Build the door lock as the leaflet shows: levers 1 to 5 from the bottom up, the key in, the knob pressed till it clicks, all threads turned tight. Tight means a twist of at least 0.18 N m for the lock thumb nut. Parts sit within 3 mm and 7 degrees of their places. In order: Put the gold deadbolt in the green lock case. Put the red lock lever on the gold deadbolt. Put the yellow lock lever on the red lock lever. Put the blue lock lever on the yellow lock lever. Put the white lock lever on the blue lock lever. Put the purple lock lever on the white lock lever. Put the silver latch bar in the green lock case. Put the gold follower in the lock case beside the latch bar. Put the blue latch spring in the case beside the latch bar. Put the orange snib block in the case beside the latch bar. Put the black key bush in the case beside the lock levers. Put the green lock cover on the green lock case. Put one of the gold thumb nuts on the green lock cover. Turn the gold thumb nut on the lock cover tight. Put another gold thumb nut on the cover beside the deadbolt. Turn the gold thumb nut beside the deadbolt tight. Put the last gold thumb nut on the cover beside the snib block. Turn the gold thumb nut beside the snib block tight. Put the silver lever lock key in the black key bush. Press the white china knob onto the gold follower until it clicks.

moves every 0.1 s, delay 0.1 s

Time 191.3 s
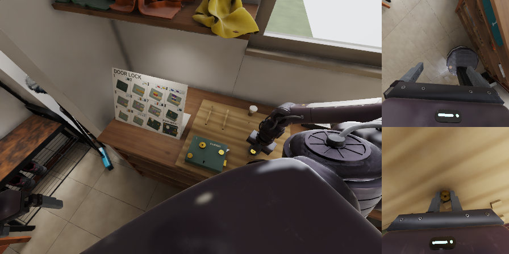C556 R578670324500600500573500431024e614546288 L395612255500600500587500549110e383514187 E470556

R499485499500496500500e504499489
R494479500500486500500
R488475501500476500500
R481477502500469500500
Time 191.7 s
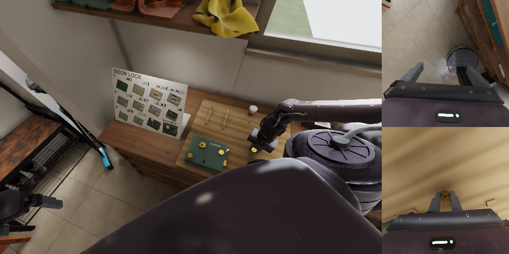C556 R576663325500600500582500443024e615545284 L395612255500600500587500549110e383514187 E470556

R475482504500465500500
R472487505500463500500
R473491505500462500500
R474494504500462500500
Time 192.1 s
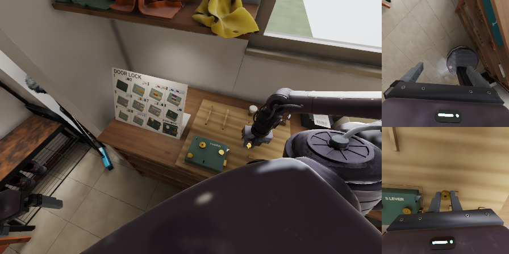C556 R565655327500600500600500494024e614546290 L395612255500600500587500549110e383514187 E470556

R475496504500463500500
R475497504500463500500
R475497504500463500500
R476498504500463500500
